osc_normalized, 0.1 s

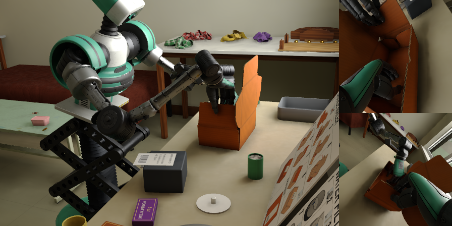R 555 -107 883, 0 9 -100, 4 100 9, 0, tips 15 39 124, 21 50 125, 4 51 124, -12 51 122, -28 53 110. L 553 42 757, 0 0 -100, -54 84 0, 21, tips 15 -28 124, 21 -64 125, 4 -65 125, -13 -66 121, -28 -68 109. Base. Camera 912 -1264 1311, -39 85 -34, 92 40 -6

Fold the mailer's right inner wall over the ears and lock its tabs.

[0.002, 0.024, -0.001, -0.019, -0.001, 0.002, 1.00, 0.000, 0.000, 0.000, 0.000, 0.000, 0.000, 0.000, 0.000, 0.000, 0.000, 0.000, 0.000, 0.000, 0.000, 0.000, 0.000, 0.000, 0.000, 0.000, 0.000, 0.000, 0.50, 0.000, 0.000, 0.000, 0.000, 0.000, 0.000, 0.000, 0.000, 0.000, 0.000, 0.000, 0.000, 0.000, 0.000, 0.000, 0.000, 0.000, 0.000]
